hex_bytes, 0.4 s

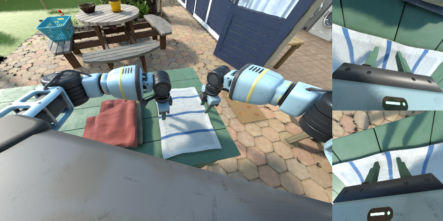R 214 496 370, 0 100 0, 18 0 -98, 47. L -18 495 328, 0 100 -1, -18 1 98, 48. Base. Head 14 55. Camera 1338, 0 82 57, 100 0 0

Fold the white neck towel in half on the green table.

7E88058E37FE7FF7F392C7F47EC8E3800800800909800800800800800
